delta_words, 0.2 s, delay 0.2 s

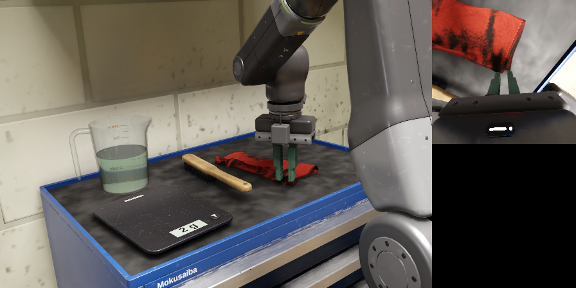R 124 316 823, 0 100 0, 91 0 -41, 15. Camera 343, -2 28 96, 100 6 0

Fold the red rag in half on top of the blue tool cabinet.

R right 6 up 2 near 5 ccw 12 open 3
